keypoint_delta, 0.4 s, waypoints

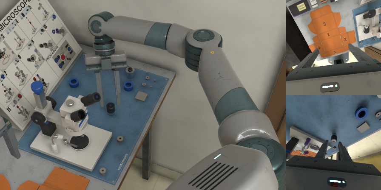R -107 1102 895, 7 87 -50, 99 -1 13, 43. L -343 877 494, 0 100 0, 55 0 84, 128. Base. Camera 1969, 0 77 64, 100 0 0

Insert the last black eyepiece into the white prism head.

R500520499501501501501501501 L500500500 B500499499
